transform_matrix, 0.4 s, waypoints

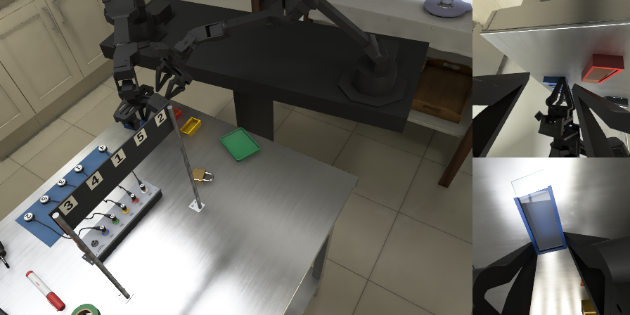R 521 -129 863, 2 -4 -100, -100 -2 -2, 34. L 405 -118 903, 66 -36 -66, 50 87 2, 57. Camera 1091 563 1658, -54 -35 -76, -44 89 -9
right matrix: 0.018 -1.000 0.023 0.521 -0.999 -0.019 -0.045 -0.129 0.045 -0.022 -0.999 0.863; gripper: 0.034
left matrix: -0.564 0.498 0.659 0.405 0.342 0.867 -0.363 -0.118 -0.751 0.020 -0.659 0.903; gripper: 0.057

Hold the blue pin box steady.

right matrix: -0.068 -0.998 0.015 0.521 -0.997 0.067 -0.042 -0.127 0.041 -0.018 -0.999 0.865; gripper: 0.030
left matrix: -0.566 0.498 0.657 0.405 0.342 0.867 -0.362 -0.118 -0.750 0.020 -0.661 0.903; gripper: 0.055
